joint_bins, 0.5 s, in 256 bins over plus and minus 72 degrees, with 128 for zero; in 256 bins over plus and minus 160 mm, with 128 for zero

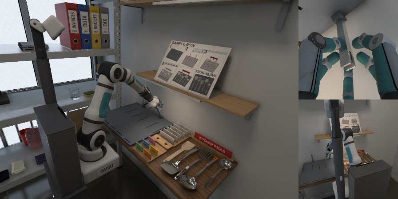R joints -18 20 108 -50 16 61, 712 152 119, 69 0 -73, 73 0 69, 31, tips 0 -24 146, 23 -7 146, 14 19 146, -14 19 146, -23 -7 146. Torso joints 609. Base. Camera -200 -707 748, 62 67 -41, 75 -66 6

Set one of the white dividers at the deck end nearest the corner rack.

129 131 123 118 126 136 59 128 127 127 129 128 128 129 129 128 128 128 128 127 128 128 128 128 128 128
